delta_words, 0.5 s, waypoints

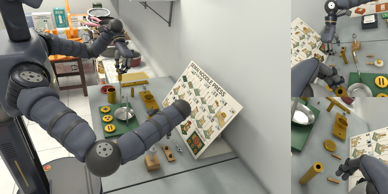R 118 635 661, 0 100 0, -4 0 100, 62, tips 15 8 125, 24 85 126, 6 85 126, -10 40 66, -21 39 60. L -110 477 900, -20 94 -27, -75 3 66, 10, tips 15 -34 124, 24 -59 125, 5 -60 125, -10 -43 56, -22 -42 51. Base. Camera 726, 2 57 82, 100 -4 0

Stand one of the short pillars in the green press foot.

R right 0 open 1t501500500i500500500m500500500l500500500 L down 117 away 1 tipaway 0 close 10t501481493i498510496m500510496r500500500l500500500 B500500500
